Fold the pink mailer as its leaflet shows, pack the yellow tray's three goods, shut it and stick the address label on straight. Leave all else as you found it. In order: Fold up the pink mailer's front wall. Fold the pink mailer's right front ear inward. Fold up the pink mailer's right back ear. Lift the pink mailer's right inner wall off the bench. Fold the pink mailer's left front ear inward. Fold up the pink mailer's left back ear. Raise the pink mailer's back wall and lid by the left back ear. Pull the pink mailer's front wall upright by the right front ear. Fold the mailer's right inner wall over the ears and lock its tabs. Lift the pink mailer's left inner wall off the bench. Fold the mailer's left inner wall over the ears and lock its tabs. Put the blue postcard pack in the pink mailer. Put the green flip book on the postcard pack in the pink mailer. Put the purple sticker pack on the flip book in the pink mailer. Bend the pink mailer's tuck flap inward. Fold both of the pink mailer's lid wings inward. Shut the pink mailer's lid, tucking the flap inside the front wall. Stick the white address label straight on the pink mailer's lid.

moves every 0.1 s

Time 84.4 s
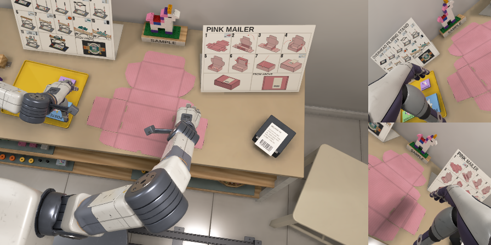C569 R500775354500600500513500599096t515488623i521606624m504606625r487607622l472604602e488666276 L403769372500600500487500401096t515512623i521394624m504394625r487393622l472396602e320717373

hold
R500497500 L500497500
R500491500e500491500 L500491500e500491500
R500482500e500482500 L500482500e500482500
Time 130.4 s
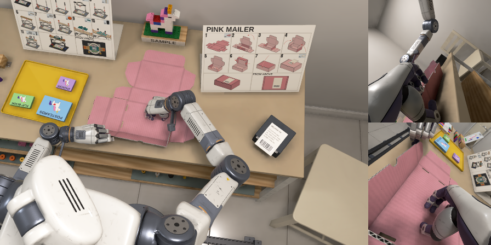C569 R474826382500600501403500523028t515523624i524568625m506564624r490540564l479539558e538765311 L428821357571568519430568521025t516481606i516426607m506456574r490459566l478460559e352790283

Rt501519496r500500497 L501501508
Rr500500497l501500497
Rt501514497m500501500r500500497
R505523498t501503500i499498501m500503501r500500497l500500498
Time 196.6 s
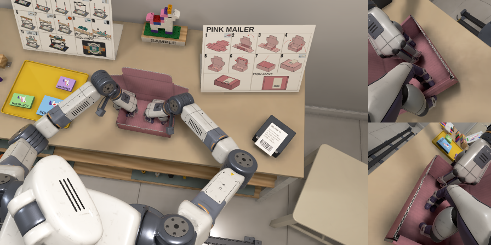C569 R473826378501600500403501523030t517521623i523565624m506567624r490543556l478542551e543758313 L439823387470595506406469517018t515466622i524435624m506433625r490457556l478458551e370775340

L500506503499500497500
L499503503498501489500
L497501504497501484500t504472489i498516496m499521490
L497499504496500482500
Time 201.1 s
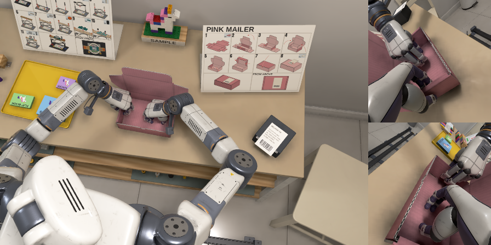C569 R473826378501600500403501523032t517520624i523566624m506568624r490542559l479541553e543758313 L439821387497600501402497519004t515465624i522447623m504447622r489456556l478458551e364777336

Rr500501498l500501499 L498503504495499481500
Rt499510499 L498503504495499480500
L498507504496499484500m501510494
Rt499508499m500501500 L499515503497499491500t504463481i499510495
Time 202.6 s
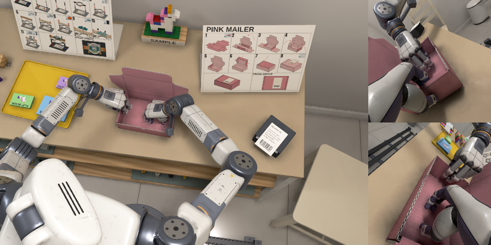C569 R473826378501600501403501523032t515521624i523566624m506570625r490541562l479539556e543758313 L439821387520598501404519520004t517467624i522448623m505448622r489455557l478458551e361779331

Rt500507500i501502501m500499500 Lt501473489i499504498m501503498
Rt500510499i500501501m500497500r500501498l501501498 L499527503t501475491i499503499
Rt500512499r500500497 Lt501477492i500502499m501502499
Rt500511499r500500497 Lt501478492m500501499
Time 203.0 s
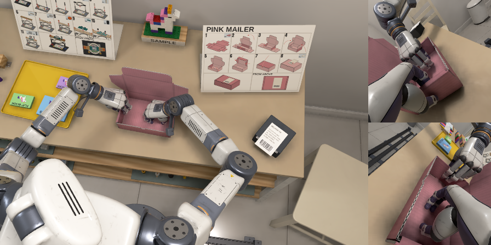C569 R473826378501600501403501523031t515521624i523566624m506567624r490541561l479540555e543758313 L439821387520598502404519520005t517468624i522448623m506447622r489455557l478458551e361779330

Rt501509499m500501500r500500497l500501498 Lt500479492i500501499m500501499
Rt500507499i501502500 Lt500480493
Rt500505500i501503501r500501499 Li500501500m500501500
Rt500504500m500502500r500500501l500500501 Lt500481494i500501500
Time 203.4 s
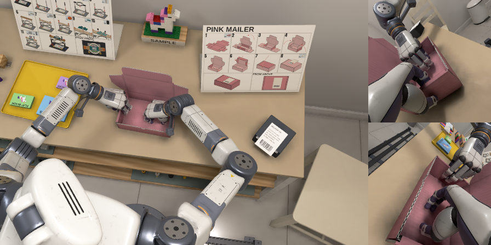C569 R473826378501600501403501523031t515521624i523567624m506568624r490541558l479541553e543758313 L439821387520598501404519520006t517468624i523447623m506447622r489455558l478458551e361779330

Rr500500502l500499502
Rt500505500 Lt500490498i500500499m500500499r500501500
Rt500507500i501502501m500499500 Lt500499500r500500501
Rt500508500l501500499 Lt500502500i500498500m500498500r500500501
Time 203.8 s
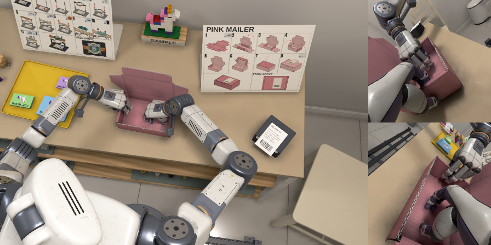C569 R473826378501600501403500523032t515521624i523566624m506569625r490541560l478540555e543758313 L440822387520598501404520520009t516471625i523447622m506447622r489455557l478458551e362780330

Rm500498500r499501499 Lt500503499i500495501m500495501r500500501
Rm500499500r499501498l500501498 L498523503t500508499i501488502m500487502r500501503l500501501
Rt500506499m500501500 Lt499511499i501484502m500483502r500501504l501503503
Rt500505500i500503501r500500501l501500500 Lt499510500i501486502m501486502r501503507l501502505
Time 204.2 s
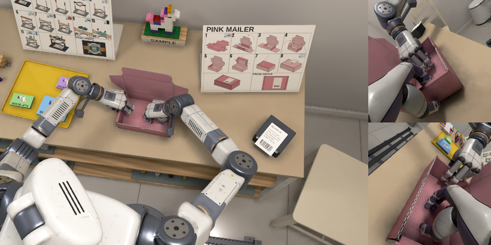C569 R473826378501600501403501523031t515521624i523567624m506569625r490542559l478541553e543758313 L440822387522598501404521519033t516480624i524433624m506432624r489456556l478461553e362780330

Rt500504500l501499502 Lt499504500i500491501m501491501r501504511
Rr500499502 Lt500499501i500495501r501503512
Rr500499502 Lt500498500r500502511l500500502
Rt500505500l500500501 Lr500501510
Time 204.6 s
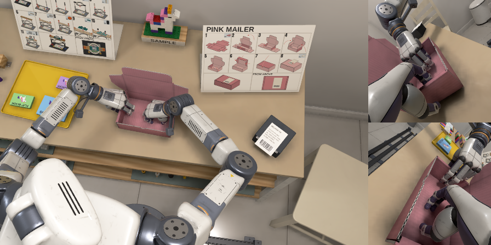C569 R473826378501600501403501523032t515521624i523566624m506569625r490541561l479540555e543758313 L439821387522597502404522519040t515481624i524426626m507426625r490459560l478461556e361780329

Rt500506500 Lr499501510l500500502
Ri501503501 Lr500501511
Rr500500499 Lr500501512l501500502
Rl501500499 L498522503r500500513l501500502
L498518503494500504500r500500514
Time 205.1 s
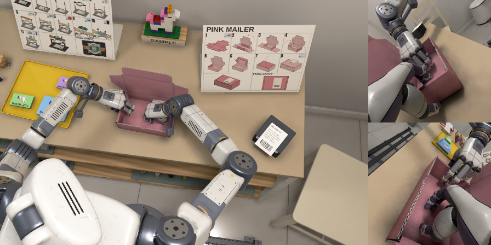C569 R473826378501600501403501523032t515521624i523566624m506569625r490541561l479540556e543758313 L439821387522597502404522519040t515481624i524426626m507426625r490461562l479461559e361780329

L499513503r500499515
L500509503494500504500r499498515
L501505503r499497514
L502501503496501503500r499496511
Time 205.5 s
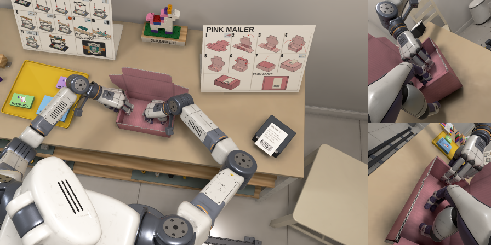C569 R473826378501600501403501523032t516520624i523566624m506569624r490541561l479540555e543758313 L438820387519598500403519518040t515481624i524426626m507426625r490462570l479461560e360779330

L503500503
Lr499496505
Lr500498501
Lr500500498
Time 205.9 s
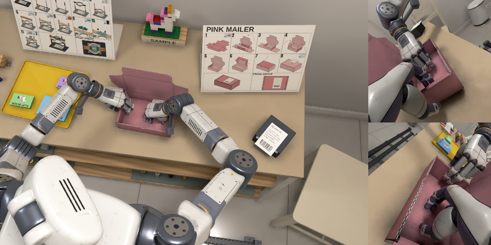C569 R473826378501600500403501523032t516520624i523566624m506570624r490541561l479540555e543758313 L439819387518598498403518518040t515481624i524426626m507426625r489459576l479461560e361779331

L501505502499500501500r500500497
Lr500501497
Lr500501497
Lr501501497
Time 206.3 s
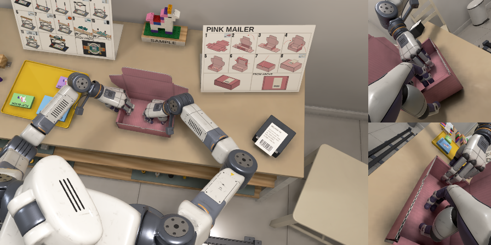C569 R473826378501600500403501523032t516520624i523566624m506570624r490541561l479540555e543758313 L439819387517599498403517518040t515481624i524426626m507426625r490459572l479461560e361779331

L500503504r501500497
R502515498t499506500i500504501 L501494504499500501500t500512500i500488499m500487500r500500496
R502498500t499503500i500506501m500502501r500500502l500500502 L503478504500500504500t500524500i500476499m500476500r500500496
R501481502t499500500i500507501m500504501r500500504l500499504 L504466503501501507500t500527499i500476500m500472500r500500498
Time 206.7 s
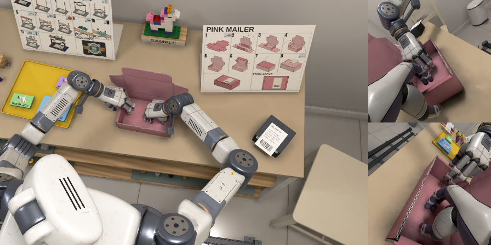C569 R473826378501600499402502522031t515523624i523568625m506570625r490541561l479540555e544758313 L439816387515599497403515518062t515492625i524415626m507414625r490459568l479461560e360778332

R500465504t500496500i501506500m500505500r500500505e510484502 L504460501502501508500r500500498
R500456502i500503500m500503500r500500502l500500502e511479505 L495466499501497506500t500509499
R501457501t500498500r500500502l500500501 L482480500500489503500i500496499
R503463503498503502500 L470493502499483501500
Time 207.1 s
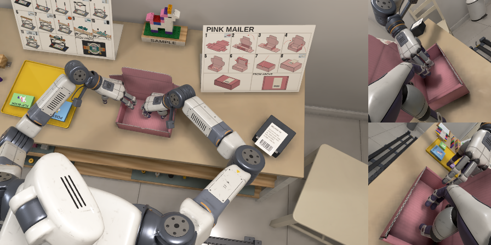C569 R474810379500600500402500522040t515519624i524574625m506574625r490541565l478539559e548751314 L437802388506600499401506513096t515511623i524399625m507396625r490459566l479461560e357773336

R507473503496508504500 L467497504499481500500
R511482501493512505500 L467497503500481500500
R515486499492515506500 L468497502500481501500
R516488499491516507500 L467498502500481501500
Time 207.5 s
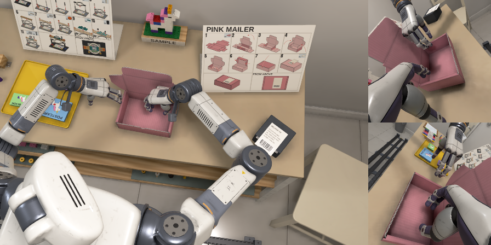C569 R477801380493599492407496537040t515519624i523574625m506574625r490540566l478539559e552748312 L423801389506600501401506486096t515511623i524396625m507396625r490459566l479461560e345773328

R516490499491517507500 L467499503499481501500
R516490500491517507500 L467501504499481501500
R515490499491516507500 L468502504500481501500
R517489499491517507500 L467504503500481501500e482499477
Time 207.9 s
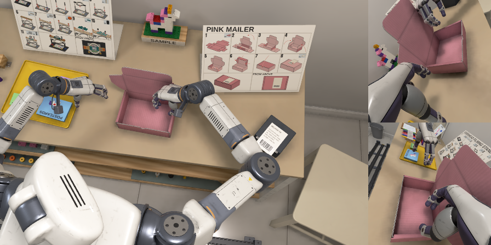C569 R483796379480597483419494558040t515519624i523574625m506574625r490540566l478539559e557747306 L410800390505600501409505460096t515511623i524396625m507396625r490459566l479461560e336771320

R516490498491517507500 L468505502500481501500
R516490498491516507500e512493487 L469506503500481500500
R516490498491516507500 L469506503500482501500
R517489499491516506500 L468508503499482501500
